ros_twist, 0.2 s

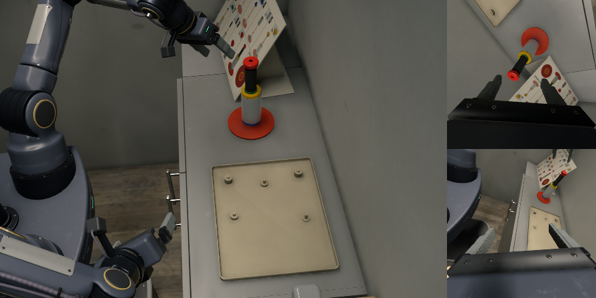R 347 -192 271, 16 81 -57, 89 13 43, 110. L 537 301 293, 56 12 -82, -67 65 -36, 80. Base. Camera 478 -696 1074, 4 65 -76, 99 -11 -4

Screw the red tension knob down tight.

finished: true
